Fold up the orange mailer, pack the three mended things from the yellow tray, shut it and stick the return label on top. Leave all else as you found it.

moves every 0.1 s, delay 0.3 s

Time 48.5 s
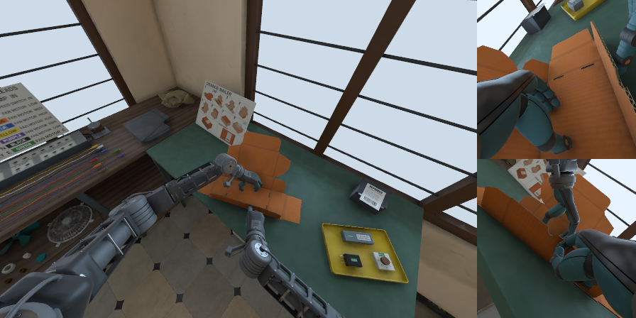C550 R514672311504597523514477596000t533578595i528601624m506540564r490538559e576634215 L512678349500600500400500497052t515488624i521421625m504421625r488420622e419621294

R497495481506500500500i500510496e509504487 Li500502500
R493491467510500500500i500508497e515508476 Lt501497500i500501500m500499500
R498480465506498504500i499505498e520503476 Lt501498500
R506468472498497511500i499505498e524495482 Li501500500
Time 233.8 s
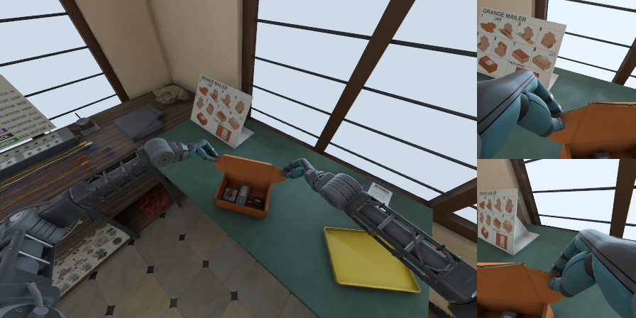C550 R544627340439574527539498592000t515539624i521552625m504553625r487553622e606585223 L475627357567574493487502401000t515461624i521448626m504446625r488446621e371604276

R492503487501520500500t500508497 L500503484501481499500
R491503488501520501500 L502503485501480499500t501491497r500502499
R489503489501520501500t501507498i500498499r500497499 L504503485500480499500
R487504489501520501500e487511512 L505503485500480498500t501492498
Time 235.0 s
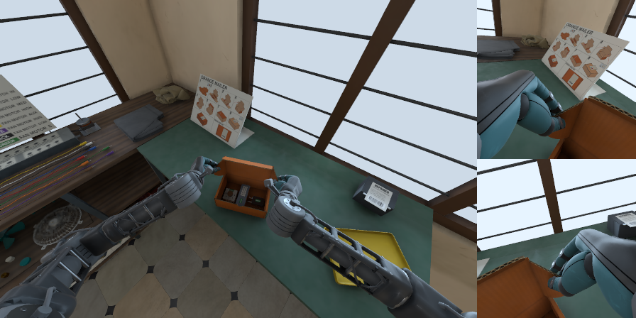C550 R534628330476571566593497538000t516540624i521555626m504553624r487551622e592600232 L479628344554571545561504421000t516460624i521445627m505447624r488447621e390630270

R485518488514501496500 L507517483514500496500t496494498
R488523482517499496500 L501521479517502496500
R489523482518498495500t495505499m500501501r500499500e497527485 L500523480518502495500
R491524485518498495500e494532482 L500524484519502495500
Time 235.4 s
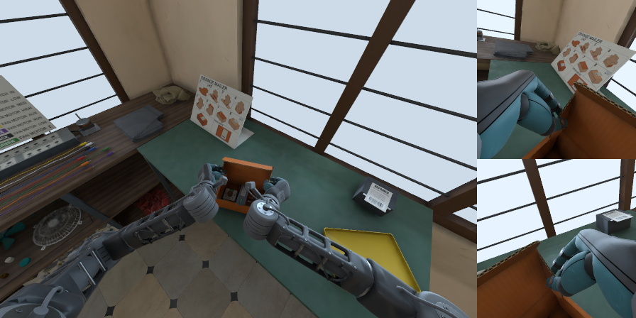C550 R527631329484563576595490528003t518539624i521561627m504553624r487550622e586605235 L483631340552563558569510428002t519461625i521440628m504447624r488447621e394635267

R493525487518498495500e492534480 L499526487518502495500t495494498i500514496m501501500
R494525488518498494500i499488497r500499500e490532481 L499527488518503495500
R494524489517498494500e489528483 L499525489517503495500
R494516493511498496500e491518489 L501517492511502497500
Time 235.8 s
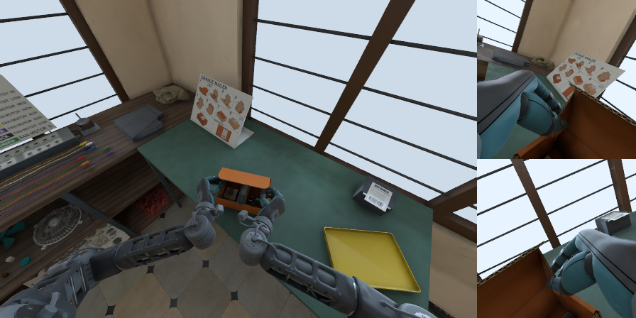C550 R525638323488542590594477523004t517538625i522562627m504553625r487549622e584617228 L482638334555542572570524433003t517462625i521440628m504447624r488447621e387635257

Re496507496 L503508496
R497503501
R497503501499499500500 L503503499500502501500
hold
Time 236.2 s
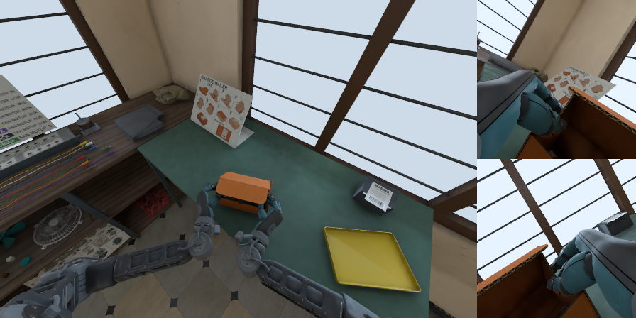C550 R524643320489526596593468519005t515538625i521562628m504553625r487549622e582624223 L481643331557526578571532437003t517462625i522440628m505448624r488447621e385636253

hold
hold
R498502500t499503499i500493498
R499502500t500501500i500500501e500504495
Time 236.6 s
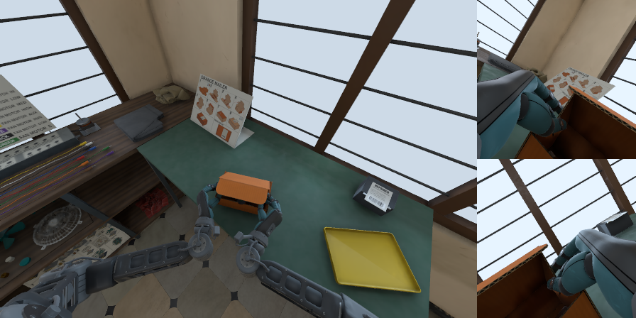C550 R524643320489526596593468519005t515538625i521562628m504553625r487549622e581624223 L481643331557526578571532437003t517462625i522440628m505448624r488447621e385636253

R500501500498498500500t500498500i500502500m500502500r500502500e500506492
R502501500t500499500i500500499m500501500r500501500e501506491
R503500500t500497500i500502499m500503500r500503500e502505492
R503499499499499500500t500502500i500501500m500499500r500499500e501505493
R502499497t499492499i500510498m500509500r500513500e502503494
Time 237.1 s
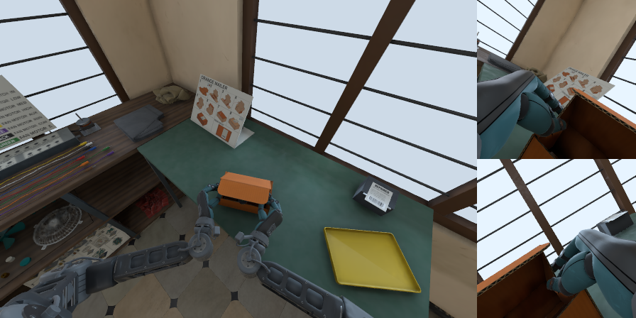C550 R525643320488527595593469520008t516536625i521564629m504555625r487550622e582626221 L481644331558526577570532437002t516462625i523441628m505448624r488447621e385636253

R501498494t499496499i501502496m500504500r500508500
R498498487499500499500t499490499i501508494m500511501r501512500 L502502500
R494498479t500497500i501503496m500504501r500507500
R491496471498499498500t500494500i501507497m500508500r500510500
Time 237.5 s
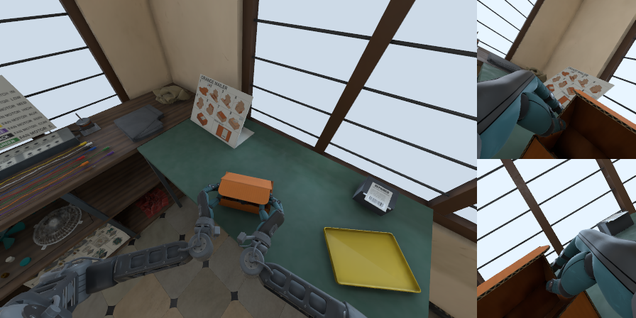C550 R526643319488528595593469521019t515531625i521569627m504560625r487558622e582628218 L481644331558526577570532436002t515462625i523441628m505448624r488447621e385636253

R491494469496498496500t500495500i500505499m500506500r500508500 Lt499493498i498513496
R496490477492497492500i500500502m500506500r500506500
R502487489488495488500t500496500i499497503m500504500r500504500
R506484497486495486500t500498500
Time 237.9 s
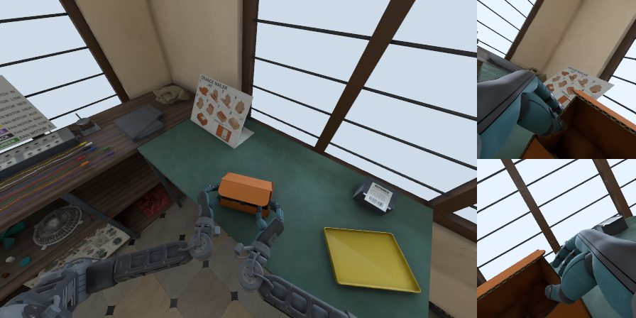C550 R523641308487532594592467523032t515525624i522576622m504569625r487569622e584629214 L481644331558526577570532436002t515462625i522442628m505448624r488447621e385636253

R506484498486494486500t500497500i500499501m500502500r500503500
R504485498486494486500m500501500
R504485498486494486500t500497500i500502500m500502500r500502500
R504485498486495486500e511481510
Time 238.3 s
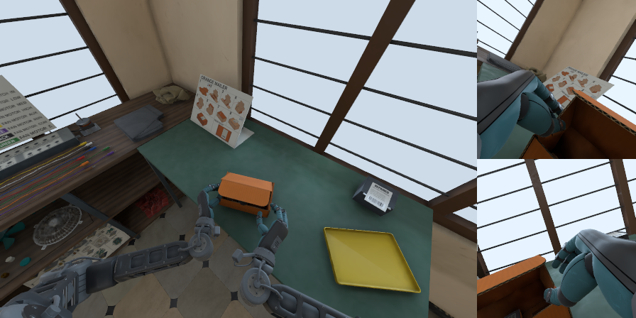C550 R524636305489550586583457536037t515521624i521573626m504573625r487573622e590624214 L481644331558526577570532436002t515463625i522443628m505448624r488447621e385636253

R504486497485494486500t500498500i500502500m500503500r500502500e510480511 Lt500493498
R504485498485494486500m500502500e508480511
R503486499486494487500t500497500i500502500m500502500r500503500e506481511
R499486503485493488500
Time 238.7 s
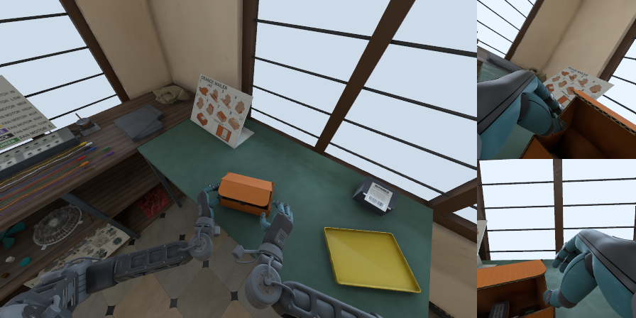C550 R526631304494568573570450551041t515519624i521575626m504575625r487575622e594617218 L481644331558526577570532436002t515463625i522443627m505448624r488447621e385636253

R494488508484492489500t501497500i500503500m500502500r500503500
R487489515484491491500m500502500
R482490520484490494500t500497500i500503500m500503500r500503500
R478491524483490495500t500498500r500502500e482482529
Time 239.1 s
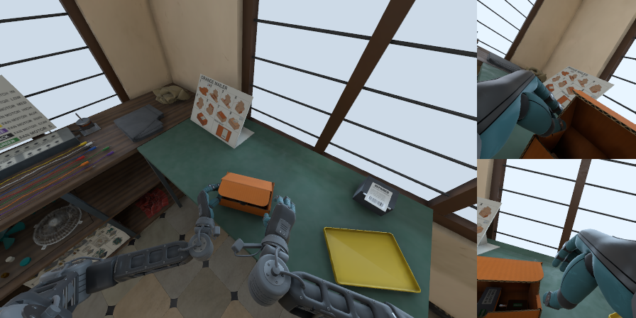C550 R526626304501582557556452568046t515516624i521577626m504577625r487578622e595610223 L481644331558526577570532436002t516463625i522443627m505448624r488447621e385636253

R476492526483489496500t500497500i500503500m500503500r500502500e478481530
R474492527483489496500i500502500e475482529
R474493527483489497500t500498500i500502500m500502500r500502500e472483527
R471498528484490497500e468485526
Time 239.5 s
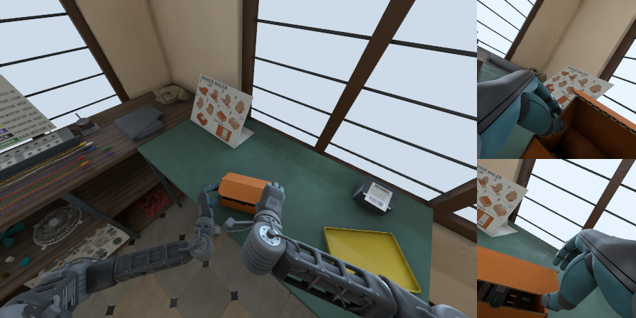C550 R518623313502593536541466584052t515513624i521580626m504580625r487581622e588603235 L481644331558526577570532436002t516463625i522443627m505448624r488447621e385636253

R470505528486491498500t500499500e465487524
R474512521492494498500
R481516513
R491513505500500500500
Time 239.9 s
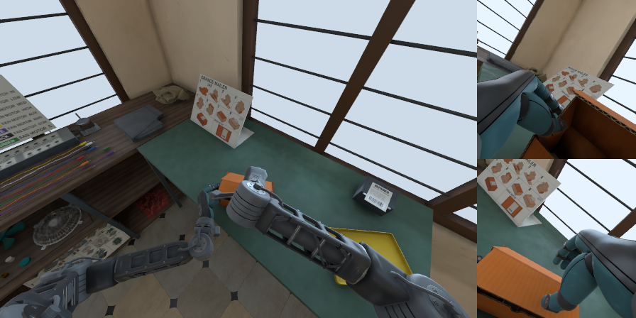C550 R506622323503599514528485595055t515512624i521582626m504582625r487583622e575596245 L481644331558526577570532436002t516463625i522443627m505448624r488447621e385636253

R497505502
hold
hold
hold
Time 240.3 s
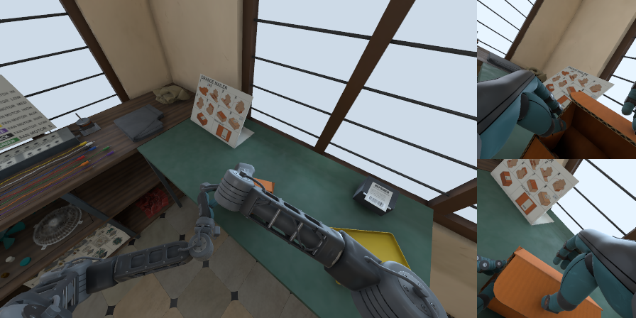C550 R501626327503599512526488596056t515511624i521582626m504582625r487583622e570597248 L481644331558527577570532436002t516463625i522443627m505448624r488447621e385636253

R502509498501500500500 Lt502482494i498518493m500502499r500501500
R504517498502501499500 Lt503469485i497526488m500506496r500503499
R505522497502501499500 Lt506459476i496532483m500509494r501504498
R504520497502501499500 Lt503468484i497525489m500506497r500503499
R503513498502501500500 Lt500490497i499509497m500501500r500499500
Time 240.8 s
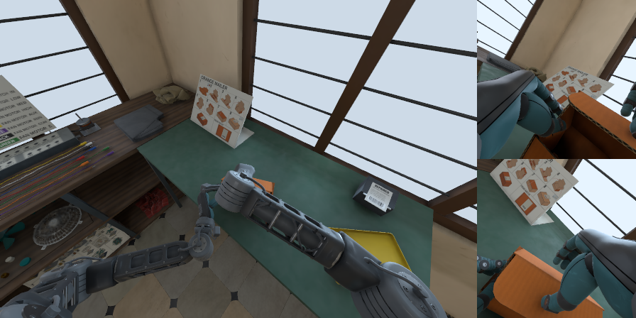C550 R502629326504599513526486596056t515511624i521582626m504582625r487583622e570599247 L481644331558527577570532436000t516462625i522444627m505450623r488448621e385636253

Lt499503500i500498500m500497501r500496501
R501504499 L501499499t499505500i500496500m500495501r500494501
L501498499t500505500i500496500m501494501r500494501
L501498500500501500500t500504500
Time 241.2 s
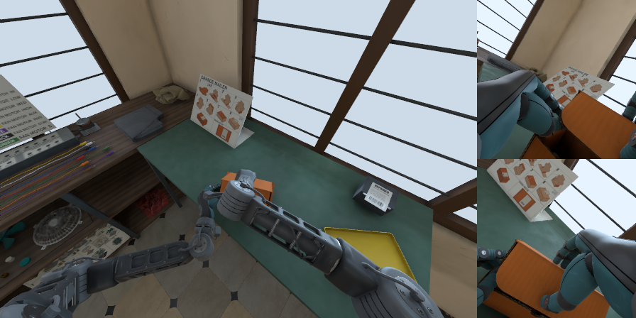C550 R503634326504599516527484595057t515511624i521583626m504583625r487583622e571601245 L481644331558527577570532436001t517462625i522443627m504450623r488449620e385636253

Rt500501501 Lt500501500
hold
Rt500502501
Rt500501500r500497500
